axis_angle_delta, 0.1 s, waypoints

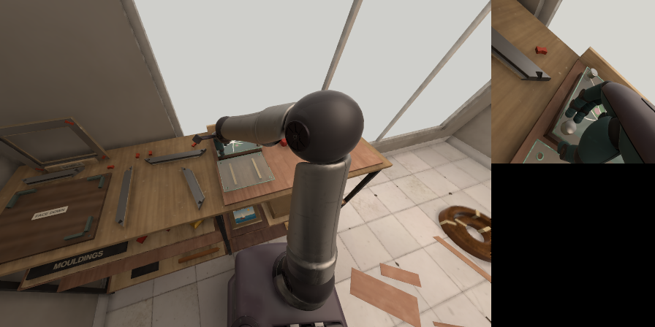R 549 239 68, -2 0 -100, 95 31 -1, 33, tips 15 22 124, 23 71 125, 6 71 125, -10 40 66, -22 39 59. Base. Camera 18 151 613, 64 -3 -77, -5 -100 0

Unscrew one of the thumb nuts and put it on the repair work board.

position: 0.2 0.1 0.3; rotation: -0.01 -0.03 -1.00 18.6; gripper: 3.4; thumb: -0.1 0.0 0.0; index: 0.0 0.1 0.0; middle: 0.0 0.0 0.0; ring: 0.0 0.1 -0.1; little: 0.0 0.0 0.0
base: 0.0 0.0 0.0
